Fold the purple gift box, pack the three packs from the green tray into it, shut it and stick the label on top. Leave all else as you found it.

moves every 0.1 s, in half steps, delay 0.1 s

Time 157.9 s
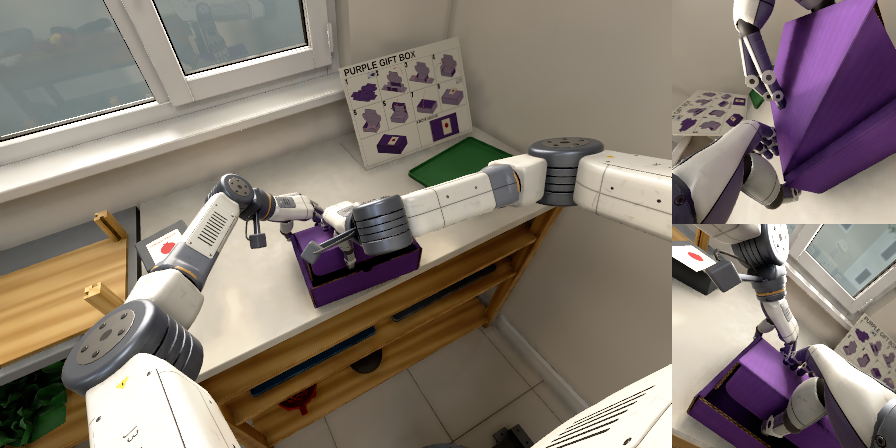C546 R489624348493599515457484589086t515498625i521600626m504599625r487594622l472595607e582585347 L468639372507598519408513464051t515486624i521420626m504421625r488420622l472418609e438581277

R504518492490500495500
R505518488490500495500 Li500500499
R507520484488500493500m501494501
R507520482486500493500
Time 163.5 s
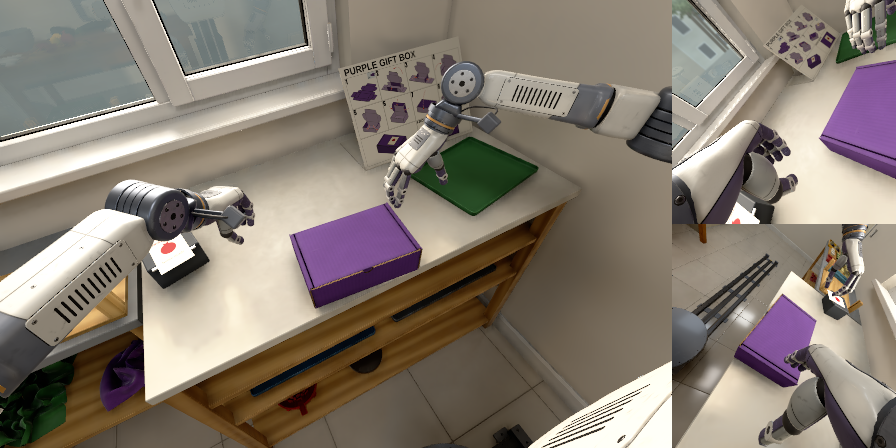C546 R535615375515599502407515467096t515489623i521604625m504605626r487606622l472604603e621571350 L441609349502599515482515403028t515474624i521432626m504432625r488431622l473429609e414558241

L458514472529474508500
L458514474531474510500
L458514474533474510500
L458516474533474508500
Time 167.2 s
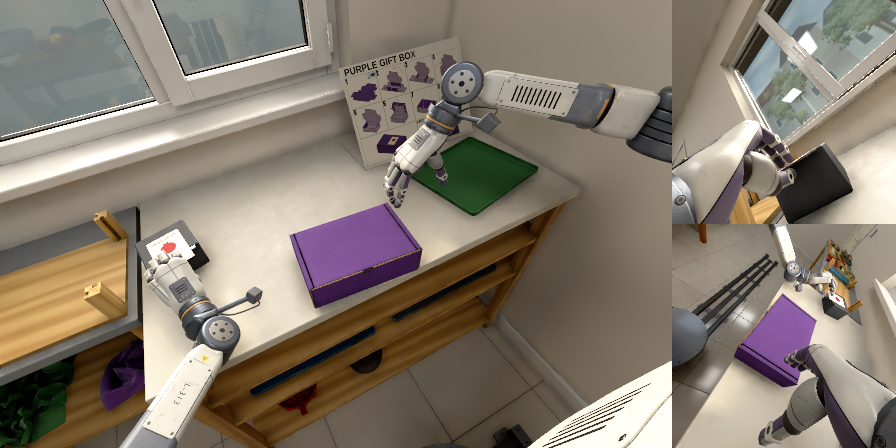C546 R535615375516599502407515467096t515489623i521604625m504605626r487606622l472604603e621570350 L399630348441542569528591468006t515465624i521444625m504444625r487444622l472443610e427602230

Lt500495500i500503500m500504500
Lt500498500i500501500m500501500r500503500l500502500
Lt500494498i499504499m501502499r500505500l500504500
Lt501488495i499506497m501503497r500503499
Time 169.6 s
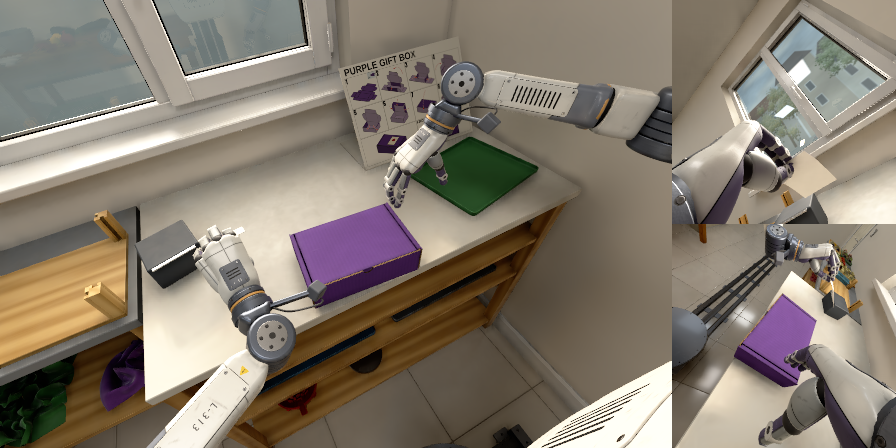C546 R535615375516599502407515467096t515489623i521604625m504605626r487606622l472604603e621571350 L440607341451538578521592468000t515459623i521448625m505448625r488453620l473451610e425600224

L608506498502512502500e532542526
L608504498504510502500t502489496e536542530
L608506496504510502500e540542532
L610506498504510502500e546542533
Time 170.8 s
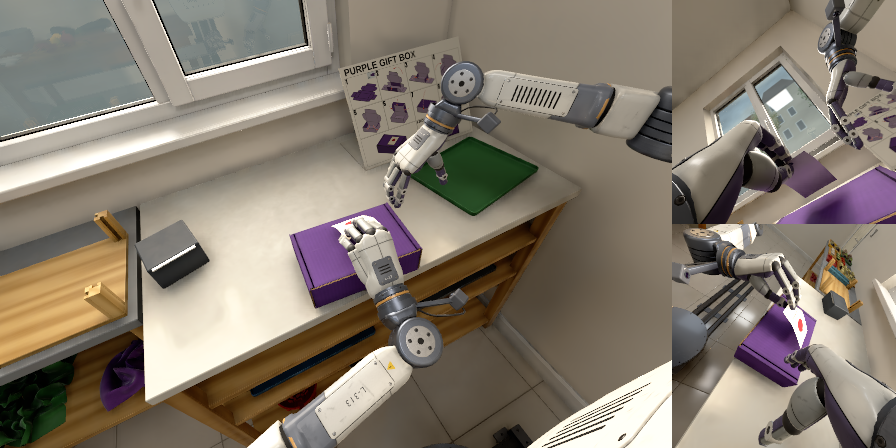C546 R535615375516599502407515467096t515489623i521604625m504605626r487606622l472604603e621570350 L503612347466531589511595471000t515459623i521448625m505448625r488453620l473451610e454623247

hold
hold
R479498489 L500518500500502500500
R457496478500498498500 L502534502500504500500
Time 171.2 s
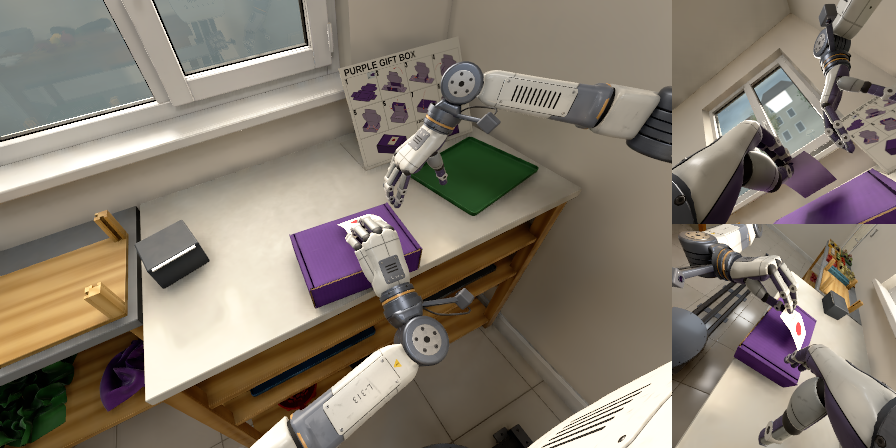C546 R534615375516599502407515467096t515489623i521604625m504605626r487606622l472604603e621570350 L504612347467531589511595471000t515459623i521448625m505448625r488453620l473451610e455623247

R424494468e443496513 L502546498
R408494465e429494514 L500544494
R414504467 L500538494
R434514476 L502526496
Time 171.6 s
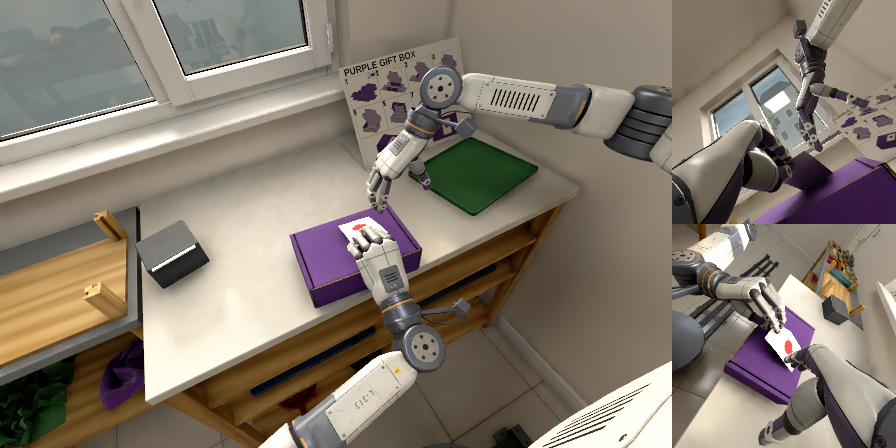C546 R525614371516599502407516466096t515489623i521604625m504605626r487606622l472604603e611570352 L505619347468531590510595471000t515459623i521448625m505448625r488453620l473451610e456624246

R465534486 L504516498
R484548493
R496550500
R500544500
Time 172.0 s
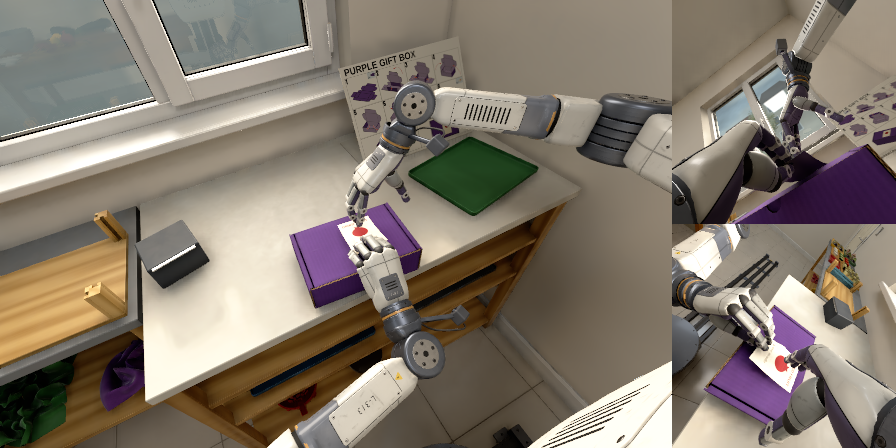C546 R513619366517599502407516466096t515489623i521604625m504605626r487606622l472604603e603573353 L505623346468531590510595471000t515459623i521448625m505448625r488453620l473451610e457625245

R500536500
R500530500 Lt502492498i500506498m500503499
R502522500 Lt501497499i500502499m500501499
Lt500501500i500499500m500499500r500499500l500499500
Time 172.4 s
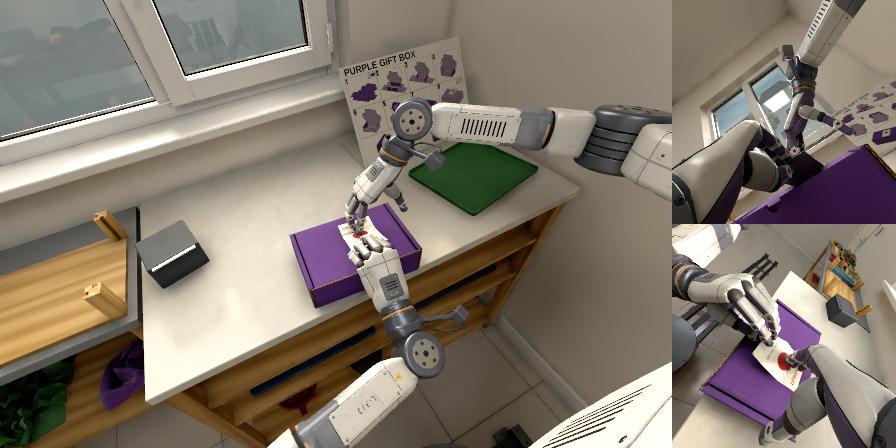C546 R512625366515599502407515466096t515489623i521604625m504604625r487606622l472604603e603576352 L505623346468531590510595471000t515459624i521449625m505448625r488453620l473451610e457625245

Lt500503500i500496500m500497500r500496500l500496500
Rm500502501 Lt500505500i500494500m500495500r500494500l500495500
Ri501502499m500503501 Lt500508500i500490500m500491500r500486501l499484501
Lt500509500l499487500
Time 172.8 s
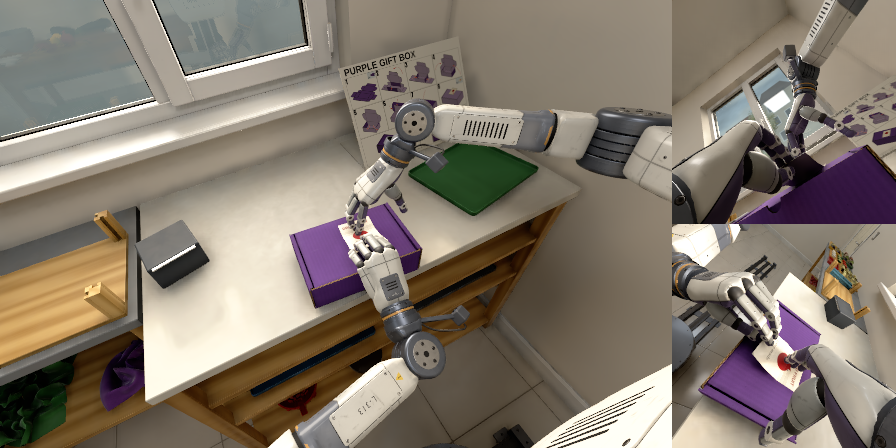C546 R512626366513599502407513466096t515489623i521604625m504604625r487606622l472604603e604577351 L505623346468531590510595471003t515463624i521445625m505445625r488450620l473448610e457625245

Lt500508500l500491500
Rm499504501 Lr500496500l501497499
Ri500503499 L498498502t500503500
Rm499505501 L498496502
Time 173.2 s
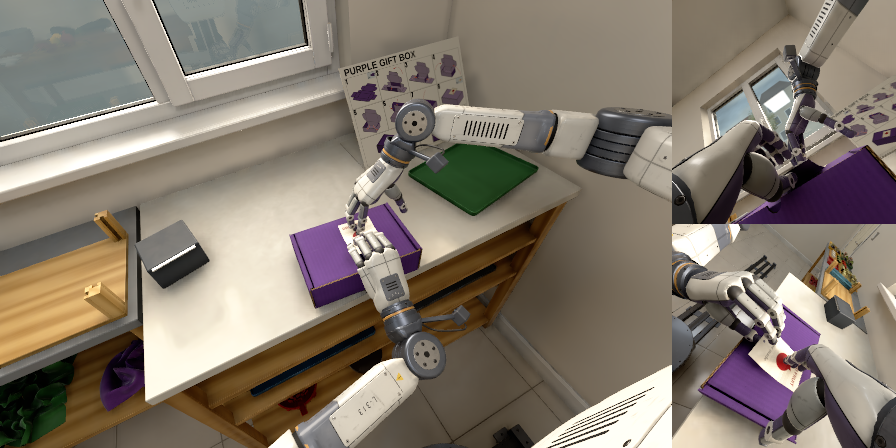C546 R512626366513599502407513466096t515489623i521602625m504604625r487606622l472604603e604577351 L505623346468531590510595471020t515473624i521438625m505438625r488438621l472435610e457625245

L500494498t500499500
L502496492
Rm499505501 L503498488t500497500m499500500
Rm499506501 L507498482t500496499
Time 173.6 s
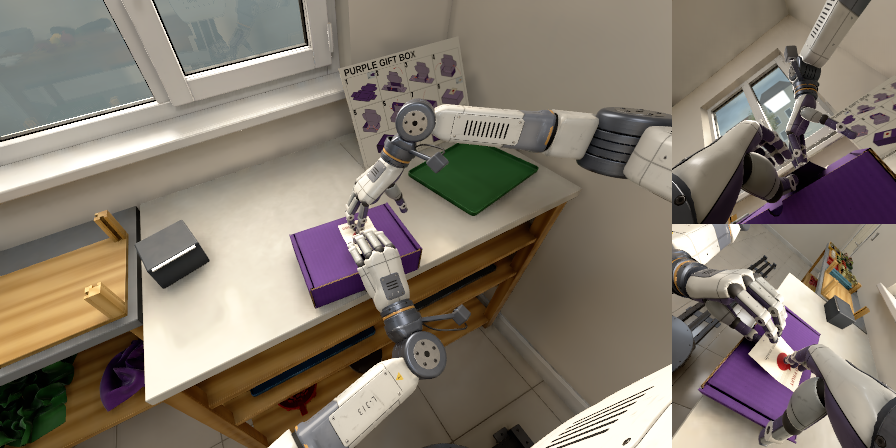C546 R512626366513599502407513466096t515489623i521603625m504604625r487606622l472604603e604577351 L505622346468531590510595471022t515475625i521437625m505438625r488437621l473435609e456625245

L509498475t500494499
R504520500502502492500 L512498471t500494499e499502490
L514496467t501493499e499502486
R504520504m496501501 L518492461e499504482
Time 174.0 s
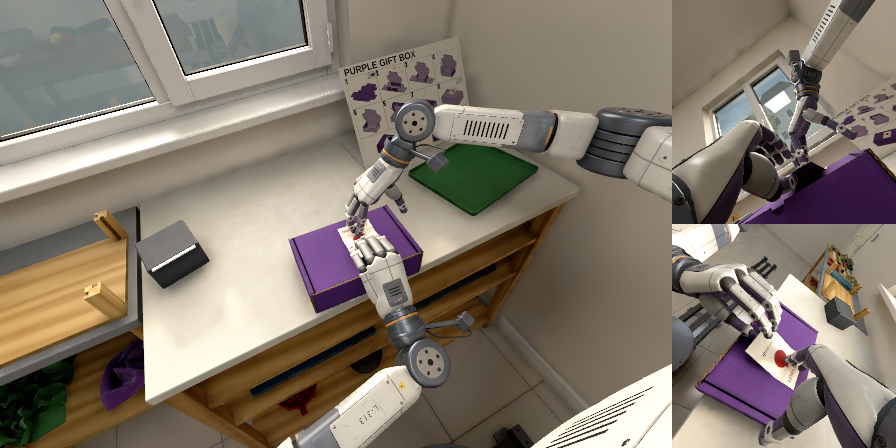C546 R512625366513599502407512465096t515489623i521603625m507609625r487606622l472604603e604577351 L506622342468531590510595471021t515474625i521437625m504438625r488437621l473435609e456625243

Rm495498501 L514492467t501493498
Rm495496502 L507496482t500496499
Rm494494502
Rm495493502 Lt500501501
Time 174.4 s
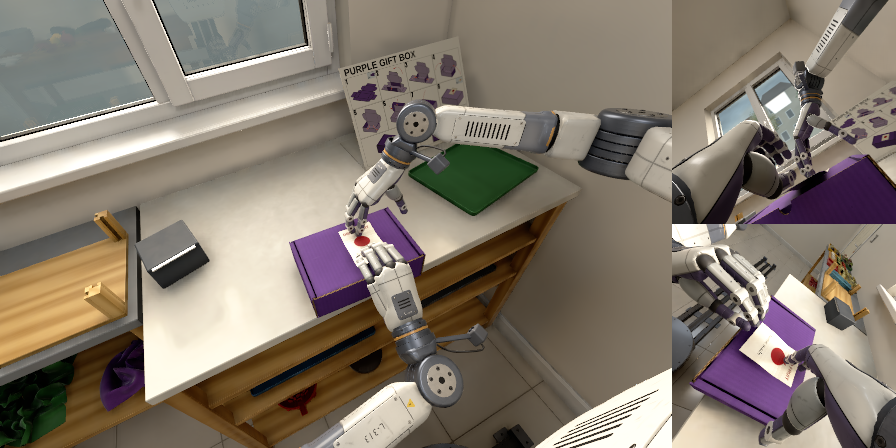C546 R512626365512599502407512466096t515489623i521603625m505612624r487606622l472604603e605577351 L509621336468531590510595471015t515467624i521437625m504438625r488437621l473435609e456626240

Rm495492502
Rm495492502
Rm496491502
Rm498491503 L500502506
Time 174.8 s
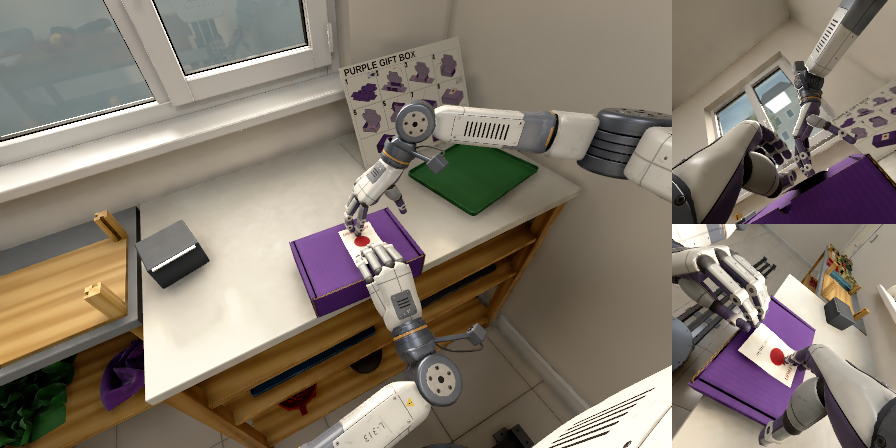C546 R512626365512599502407512466096t515489623i521603625m503610624r487606622l472604603e604577351 L508621336468531590510595471016t515468624i521437625m504438625r488437621l473435609e456626240

Rm499491503 L500502508
Rm500491503
hold
Rm500491503
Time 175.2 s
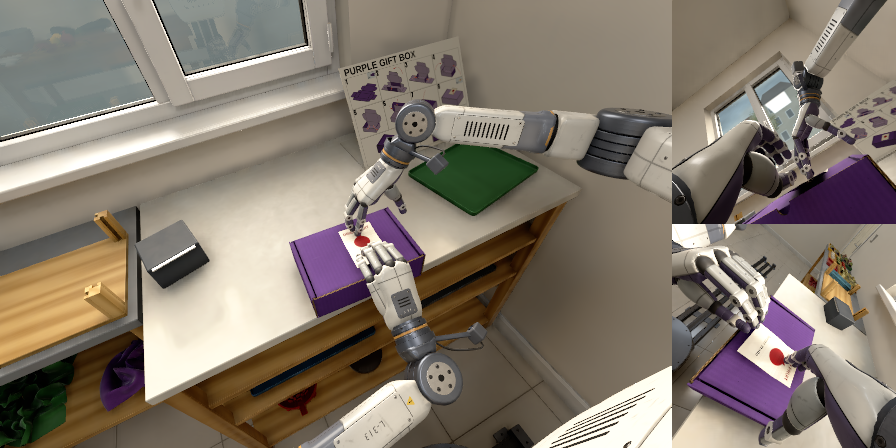C546 R512626366512599502407512466096t515489623i521603625m502607625r487606622l472604603e604577351 L509621337468531590510595471016t515468625i521437625m504438625r488437621l473435609e456626241

Rm500491503
R506512506m501490503 L483498491496502498500t500512500i500488500m500488500r500489500l500489500
R508498506 L456488466490504497500t500522500i500478500m500478500r500479500l499481500
R509488489499500490500 L433478448484508497500l499481500
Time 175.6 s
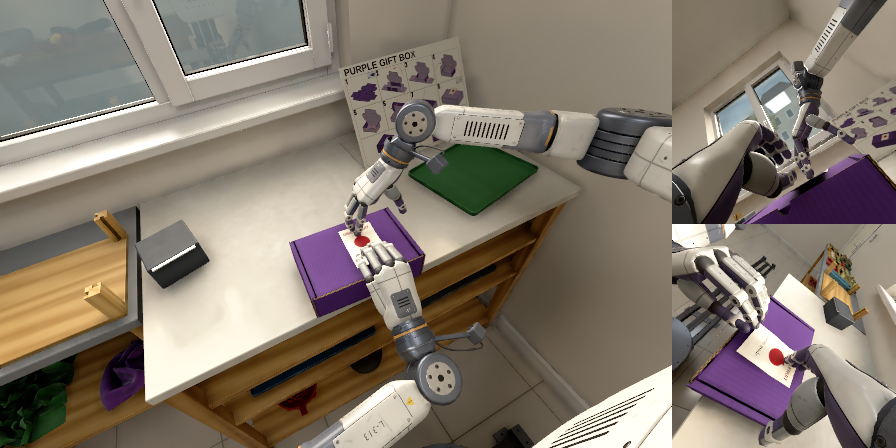C546 R512625366512599502407512466096t515489623i521603625m502607625r487606622l472604603e604577351 L508621336469532590511595470020t515470625i521435625m504436625r488435621l473433609e455626240

R512480463500496492500e512482503 L424474440482510497500r500488500l500489500e408442431
R517478439m501501499e524484503 L421472444484510495500l500495499e406426433
R524486431m501506498 L417472455484510495500t500502500e410416435
R526502434500498500500m501507498 L412472467484510495500e416406435
